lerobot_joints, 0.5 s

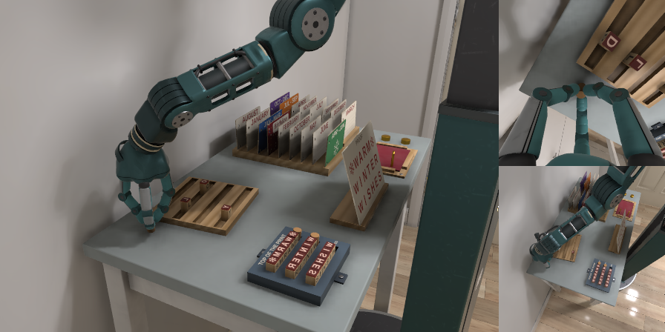R joints -62 28 44 -37 -47 -117, 347 403 30, 0 0 -100, -95 -32 0, 9, tips 0 -13 151, 10 6 150, -12 7 152. Torso joints 825. Base. Camera -238 854 472, 55 -72 -43, -80 -60 -1
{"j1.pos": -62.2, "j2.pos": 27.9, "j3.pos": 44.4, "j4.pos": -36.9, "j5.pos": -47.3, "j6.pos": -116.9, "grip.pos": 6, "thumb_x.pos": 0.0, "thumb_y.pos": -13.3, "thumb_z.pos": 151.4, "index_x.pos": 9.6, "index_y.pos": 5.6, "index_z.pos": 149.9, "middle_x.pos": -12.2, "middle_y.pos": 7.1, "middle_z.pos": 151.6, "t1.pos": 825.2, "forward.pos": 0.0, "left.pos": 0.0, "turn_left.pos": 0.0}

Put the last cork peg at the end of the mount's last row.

{"j1.pos": -62.3, "j2.pos": 24.1, "j3.pos": 59.4, "j4.pos": -32.0, "j5.pos": -56.6, "j6.pos": -124.8, "grip.pos": 0, "thumb_x.pos": 0.0, "thumb_y.pos": 2.6, "thumb_z.pos": 142.6, "index_x.pos": -7.4, "index_y.pos": -4.4, "index_z.pos": 139.0, "middle_x.pos": 9.7, "middle_y.pos": -5.9, "middle_z.pos": 136.5, "t1.pos": 825.2, "forward.pos": 0.1, "left.pos": 0.0, "turn_left.pos": 0.0}
